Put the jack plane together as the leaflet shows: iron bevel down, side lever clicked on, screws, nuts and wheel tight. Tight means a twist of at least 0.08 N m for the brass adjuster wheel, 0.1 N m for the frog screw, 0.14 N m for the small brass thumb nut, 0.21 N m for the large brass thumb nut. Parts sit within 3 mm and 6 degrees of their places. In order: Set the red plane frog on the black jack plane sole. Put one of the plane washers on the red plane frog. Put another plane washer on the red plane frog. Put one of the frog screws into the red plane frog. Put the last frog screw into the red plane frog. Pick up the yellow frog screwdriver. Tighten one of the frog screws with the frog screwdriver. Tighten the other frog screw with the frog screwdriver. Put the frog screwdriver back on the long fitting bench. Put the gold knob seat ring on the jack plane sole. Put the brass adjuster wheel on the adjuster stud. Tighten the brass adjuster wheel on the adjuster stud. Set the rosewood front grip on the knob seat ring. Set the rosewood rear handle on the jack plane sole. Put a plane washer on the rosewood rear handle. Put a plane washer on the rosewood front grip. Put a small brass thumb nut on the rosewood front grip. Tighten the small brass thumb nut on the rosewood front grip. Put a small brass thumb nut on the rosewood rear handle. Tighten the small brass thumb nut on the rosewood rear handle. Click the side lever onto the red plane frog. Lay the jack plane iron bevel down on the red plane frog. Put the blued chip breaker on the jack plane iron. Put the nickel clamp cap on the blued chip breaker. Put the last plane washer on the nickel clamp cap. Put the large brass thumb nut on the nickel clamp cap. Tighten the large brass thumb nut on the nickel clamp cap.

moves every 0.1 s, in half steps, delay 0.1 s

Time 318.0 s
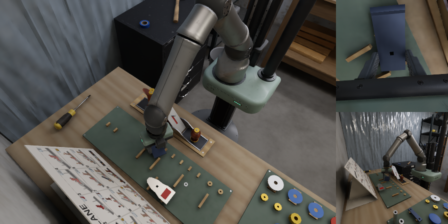C554 R496699349500600500590500544051e535579403

R502452502500498500500
R507440508502488502500
R510444512505474503500
R511462517509452506500e516480522
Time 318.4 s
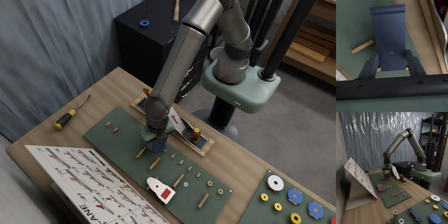C554 R497689350499600501587501550051e539575407

R508480518512434509500e509488516
R506488518514428509500
R511490517517428508500
R512490519519430506500
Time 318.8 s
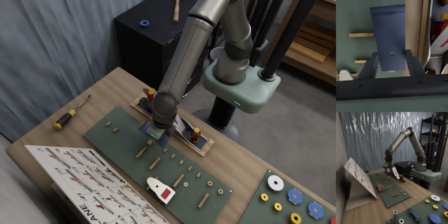C554 R499684354490599508552499585051e542571411

R512490519522430505500
R512490521522428503500
R512488521524430501500
R513488523527432500500
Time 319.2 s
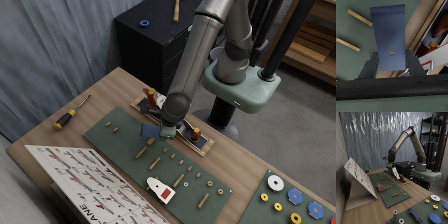C554 R502682358481597516499484599051e545569412

R514490521527430500500
R512490521527432498500e504494509
R512488519529434496500
R512488521532434495500
